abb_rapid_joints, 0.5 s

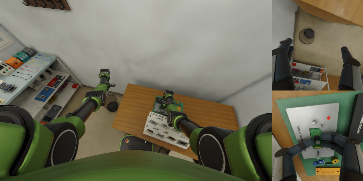R joints 9 21 43 5 -102 8, 475 -277 20, 3 -1 -100, 95 -30 3, 16, tips 0 -17 129, 12 16 131, -12 16 130. L joints 8 39 37 -6 -116 -9, 595 305 157, 0 0 -100, -100 0 0, 126, tips 0 75 145, 12 -74 147, -12 -74 147. Torso joints 775. Base. Camera 103 3 1016, 52 2 -86, 3 -100 0
T_ROB_R: MoveAbsJ [9.4,21.0,42.9,5.2,-101.7,7.6], vmax, fine, tool0;
T_ROB_R: g_MoveTo 15.9;
T_ROB_R: Set_thumb [0.0,-16.9,128.7];
T_ROB_R: Set_index [11.5,16.2,130.5];
T_ROB_R: Set_middle [-11.5,16.2,130.4];
T_ROB_L: MoveAbsJ [8.2,39.1,37.2,-5.8,-115.8,-8.8], vmax, fine, tool0;
T_ROB_L: g_MoveTo 126.1;
T_ROB_L: Set_thumb [0.0,75.2,145.4];
T_ROB_L: Set_index [11.5,-74.1,146.5];
T_ROB_L: Set_middle [-11.5,-74.1,146.5];
Set_torso [775.4];
Set_base [0.0,0.0,0.0];

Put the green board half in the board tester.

T_ROB_R: MoveAbsJ [9.6,24.2,36.9,5.4,-101.6,7.2], vmax, fine, tool0;
T_ROB_R: g_MoveTo 18.4;
T_ROB_R: Set_thumb [0.0,-18.7,128.9];
T_ROB_R: Set_index [11.5,17.9,130.7];
T_ROB_R: Set_middle [-11.5,17.9,130.7];
T_ROB_L: MoveAbsJ [8.2,39.0,37.4,-5.8,-115.9,-8.8], vmax, fine, tool0;
